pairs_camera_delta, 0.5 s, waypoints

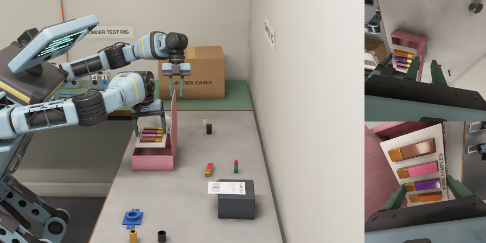R -121 40 1885, 13 92 36, -99 10 9, 95. L -23 -110 1960, -1 100 4, 100 1 -6, 28. Base. Camera 818, -2 -93 -36

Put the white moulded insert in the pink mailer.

R: position x=+14 y=+26 z=+8 rotation rx=+0.0 ry=+0.5 rz=+0.2 grip=-4 | L: position x=+0 y=+0 z=+0 | base forward=+0 left=+0 turn_left=+0.0
